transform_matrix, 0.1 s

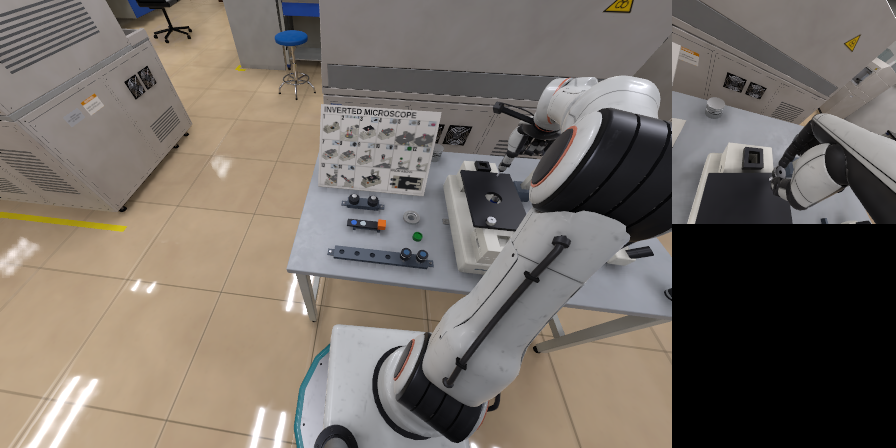R 686 -327 919, 0 -1 -100, 84 -54 0, 7, tips 21 48 176, 22 88 178, 9 64 89, -15 61 79, -31 59 72. Base. Camera 15 161 1435, 59 5 -80, 9 -100 0
matrix: 0.537 0.844 -0.002 0.686 0.844 -0.537 -0.007 -0.327 -0.007 0.002 -1.000 0.919; gripper: 0.007; thumb: 0.021 0.048 0.176; index: 0.022 0.088 0.178; middle: 0.009 0.064 0.089; ring: -0.015 0.061 0.079; little: -0.031 0.059 0.072
base: 0.000 0.000 0.000

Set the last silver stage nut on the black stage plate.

matrix: 0.538 0.843 0.000 0.686 0.843 -0.538 -0.013 -0.326 -0.011 0.007 -1.000 0.913; gripper: 0.000; thumb: 0.022 0.060 0.173; index: 0.024 0.076 0.175; middle: 0.009 0.065 0.089
